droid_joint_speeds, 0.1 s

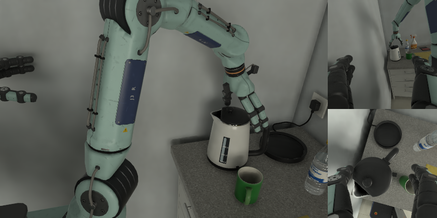R joints 121 -13 59 108 -19 49 98, 303 -698 221, 7 -33 -94, -98 -22 0, 152, tips 0 -90 176, 15 88 178, -15 87 179. L joints -19 -12 -5 143 67 60 -61, 354 -34 396, 19 -97 -15, -98 -17 -14, 152, tips 0 92 177, 15 -91 178, -15 -91 178. Torso joints 535. Camera -408 -255 720, 83 -19 -52, -22 -97 0

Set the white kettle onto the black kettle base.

[-0.18, 0.21, 0.01, 0.17, -0.39, -0.24, 0.51, 0.00, 0.000, 0.000, 0.000, 0.000, 0.000, 0.000, 0.000, 0.000, 0.000, 0.00, 0.00, 0.01, 0.02, 0.03, -0.02, -0.03, 0.00, 0.000, 0.000, 0.000, 0.000, 0.000, 0.000, 0.000, 0.000, 0.000, 0.007]
